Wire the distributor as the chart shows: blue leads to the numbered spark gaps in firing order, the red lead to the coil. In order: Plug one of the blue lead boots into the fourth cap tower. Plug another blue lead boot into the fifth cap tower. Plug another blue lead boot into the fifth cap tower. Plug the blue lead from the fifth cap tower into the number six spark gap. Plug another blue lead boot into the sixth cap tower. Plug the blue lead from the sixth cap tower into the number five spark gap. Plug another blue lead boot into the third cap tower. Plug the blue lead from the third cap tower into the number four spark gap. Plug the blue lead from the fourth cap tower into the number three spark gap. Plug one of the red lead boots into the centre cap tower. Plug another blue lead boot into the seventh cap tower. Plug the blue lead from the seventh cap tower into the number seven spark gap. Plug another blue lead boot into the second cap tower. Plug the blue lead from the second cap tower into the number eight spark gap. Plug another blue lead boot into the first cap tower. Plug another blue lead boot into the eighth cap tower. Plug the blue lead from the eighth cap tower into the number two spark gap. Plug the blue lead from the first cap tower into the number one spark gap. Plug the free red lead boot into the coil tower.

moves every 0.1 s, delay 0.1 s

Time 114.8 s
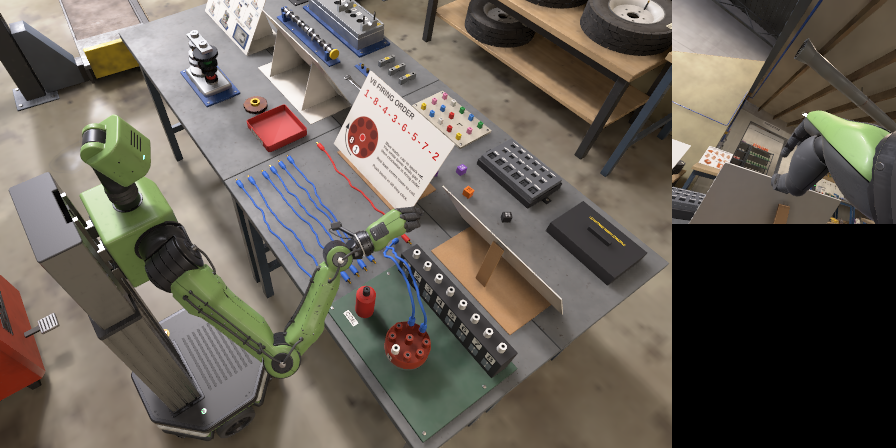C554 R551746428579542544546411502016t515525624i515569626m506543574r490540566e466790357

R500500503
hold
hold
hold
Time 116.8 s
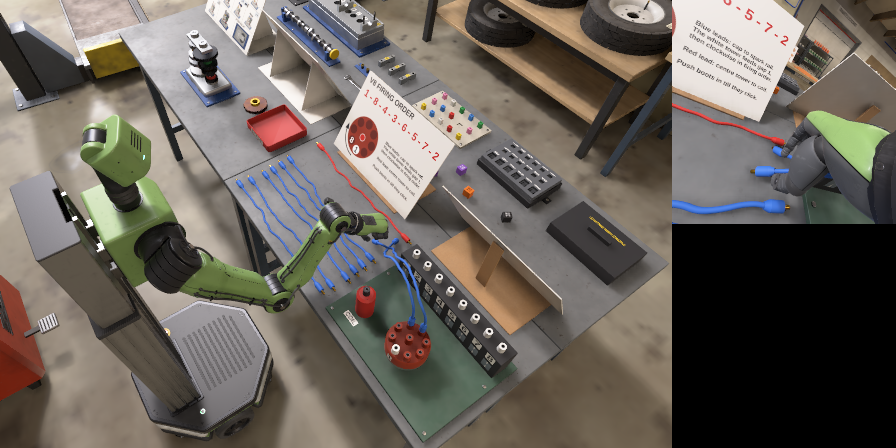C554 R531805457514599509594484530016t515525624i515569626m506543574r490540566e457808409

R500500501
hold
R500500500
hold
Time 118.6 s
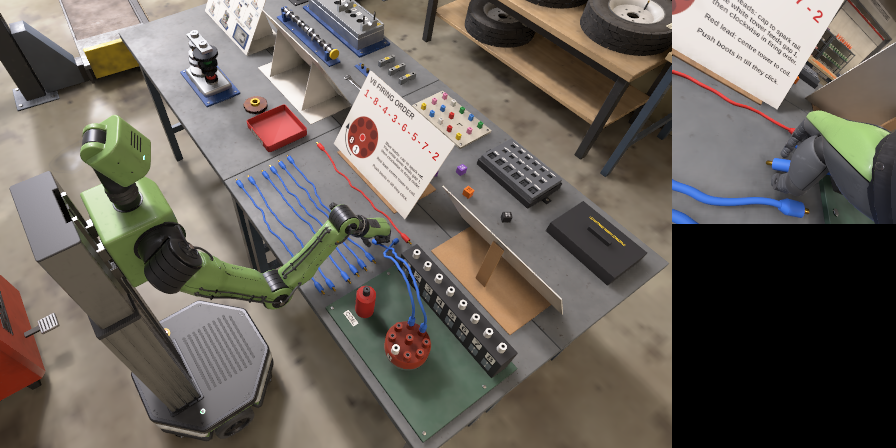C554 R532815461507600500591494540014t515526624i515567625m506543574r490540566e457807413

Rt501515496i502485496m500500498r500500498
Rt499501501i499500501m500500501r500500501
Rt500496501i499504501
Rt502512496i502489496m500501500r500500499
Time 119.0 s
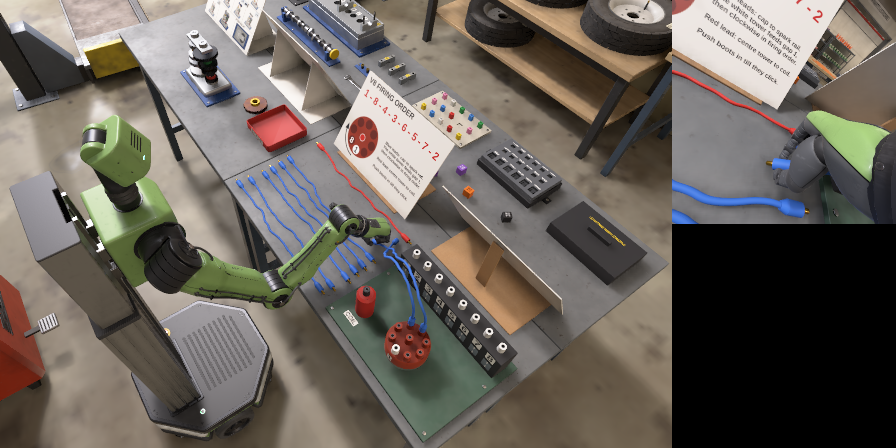C554 R532815461507600500591494540007t515531624i515563625m506543573r490540565e457807413

Rt504530487i506470486m500500497r500500497
Rt505538481i507464480
Ri507466481m500500497r500500497
Rm500500497r500500497
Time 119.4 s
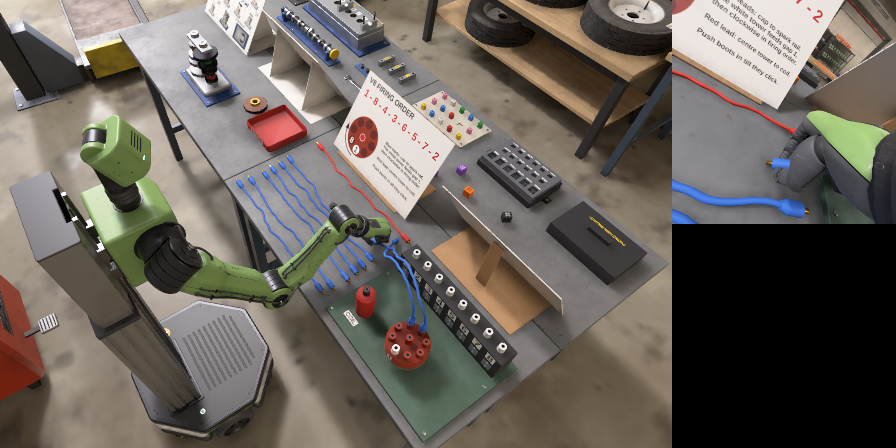C554 R532816461507600500591494540002t516534623i516559623m506543571r490540563e457807413

Rt505536481i507466481m500500497
Rm500500497r500501497
hold
Ri507465480m500500497r500501497
hold
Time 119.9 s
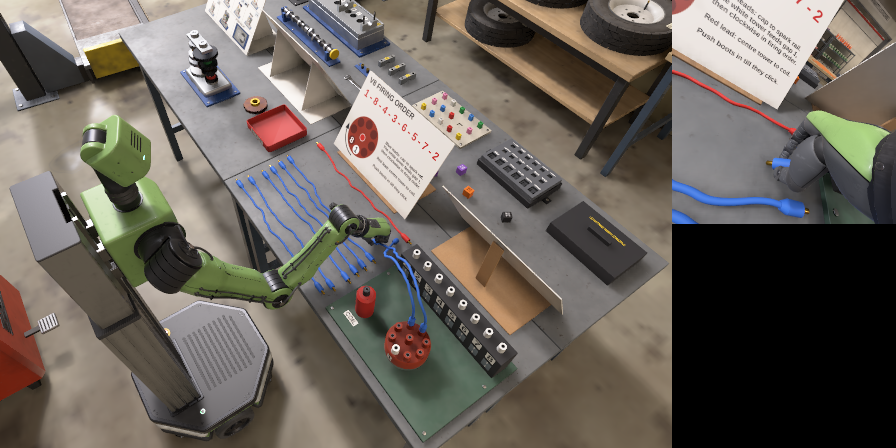C554 R532815461507600500591494540002t515535623i516560624m506544567r490541559e457807413

R500499500m500500497r500501498
R501488499499500499500
R502473497499499499500
R507457495498498495500m500501499r500501500
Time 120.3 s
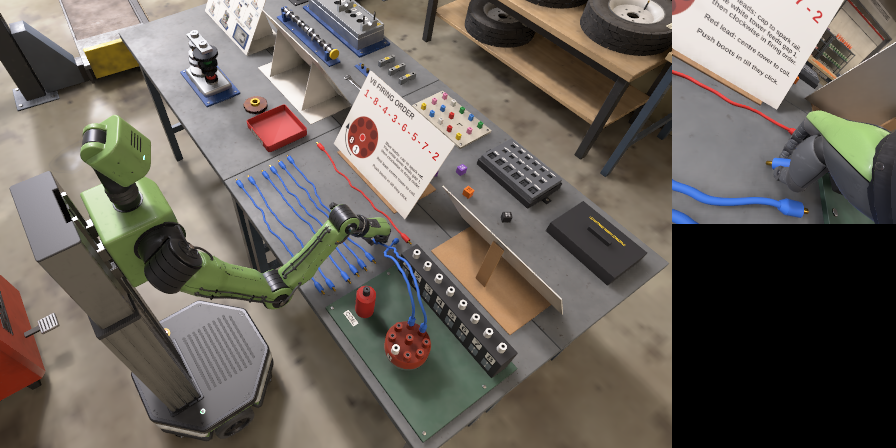C554 R532814461507600500591494540002t515535623i516560624m507544564r490542556e458807413

R512447492498497492500
R518443487497497489500
R522444482496498487500
R526447477495499487500
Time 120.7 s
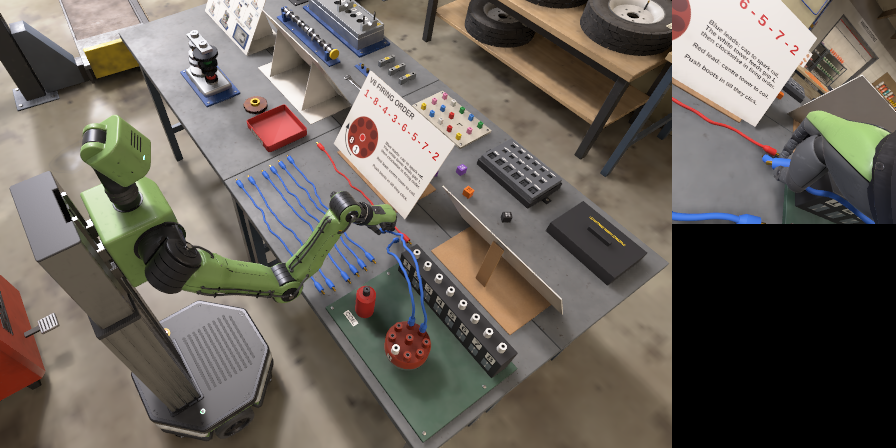C554 R539791456520598497588484544002t515535623i516560624m507545563r490543556e468797414

R529451473493499487500
R532457467491500488500
R535464462490501489500
R537473457488502491500
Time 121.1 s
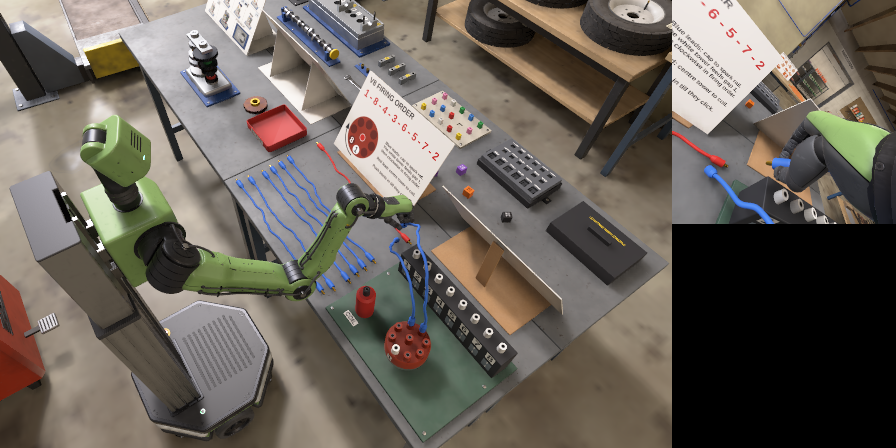C554 R550773446535593488584474547002t515535623i516560624m507545563r490543556e475789410

R538480454487502493500
R537486452487502495500
R537492450486503496500
R536497447486503497500
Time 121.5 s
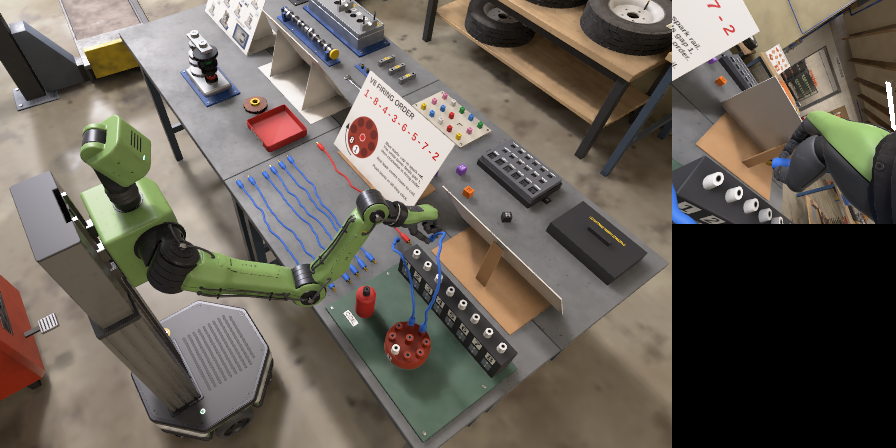C554 R566763427544585471583474549002t516535623i516560624m507545563r490543556e483780401

R535501446486502498500
R534506446487502499500
R533511447487502499500
R529519450488501500500
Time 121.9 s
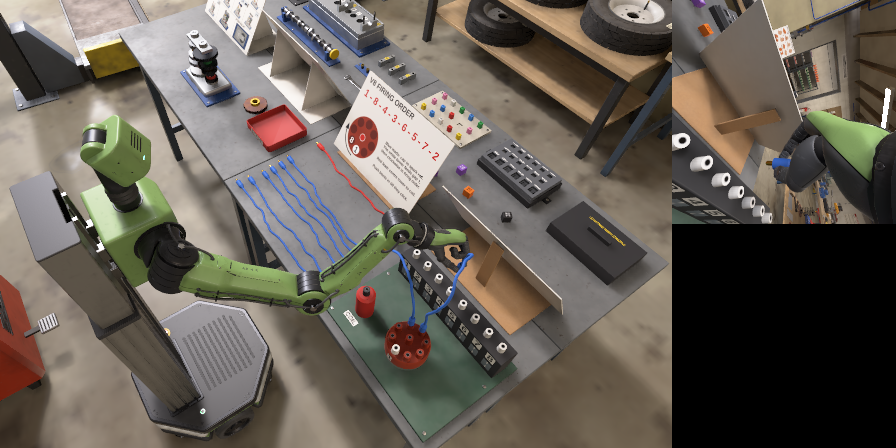C554 R583764401544576452584483551002t516535623i516560624m507545563r490543556e487771390

R525526455489500500500
R516531470493500500500
R507533487497500500500t505537481i507463479
R501524498499500500500
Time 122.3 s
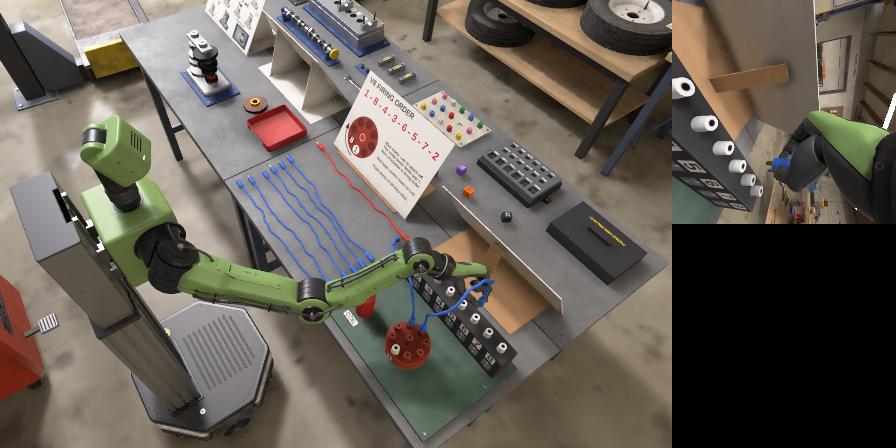C554 R592773386543570443585490552002t516535623i516560624m507545563r490543556e487770385

hold
R499501501
hold
hold
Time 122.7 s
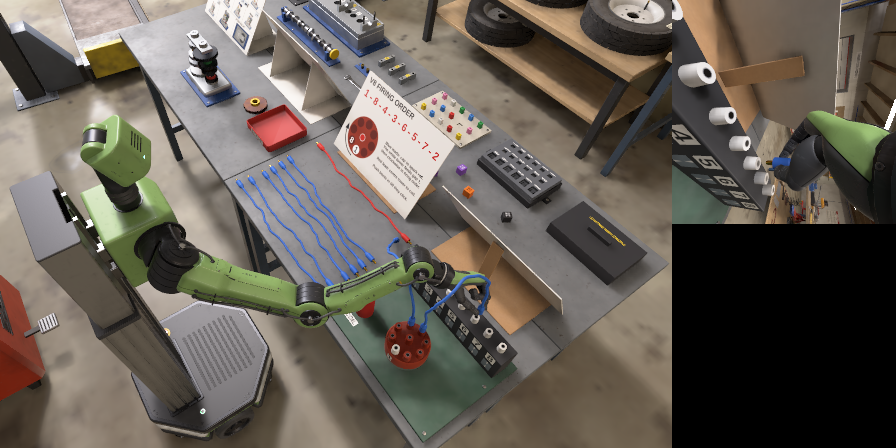C554 R592779385543569442585490552001t516536623i516561625m507545563r490543556e485773384

hold
hold
hold
hold
